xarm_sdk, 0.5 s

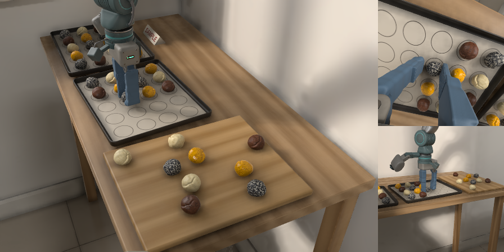R 569 268 20, -1 -1 -100, -8 100 -1, 38. Camera 353 -584 555, 34 73 -59, 91 -42 0
arm.set_servo_cartesian([569.2, 268.1, 19.6, -179.7, -0.7, -175.7])
arm.set_gripper_position(359)

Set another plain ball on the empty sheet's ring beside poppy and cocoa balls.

arm.set_servo_cartesian([566.5, 262.6, 54.5, -179.7, -0.7, -175.7])
